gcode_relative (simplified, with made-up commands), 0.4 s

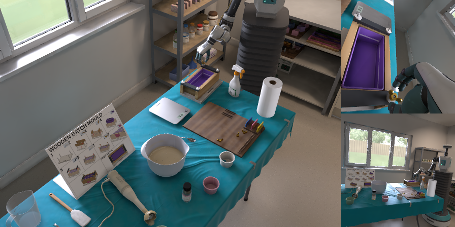R 399 -375 125, 1 1 -100, 66 -75 0, 29, tips 15 24 124, 24 68 125, 6 68 125, -10 41 60, -22 41 54. Base. Camera 2376 -112 1434, -72 -18 -67, -24 97 0

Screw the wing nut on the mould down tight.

G91 G1 X15.3 Y-1.4 Z2.1 A-0.4 B0.3 C2.0 S35.8
M100 (thumb) 0.0 3.6 -0.1
M100 (ring) 0.0 -0.6 2.7
M100 (little) 0.9 -2.0 2.2
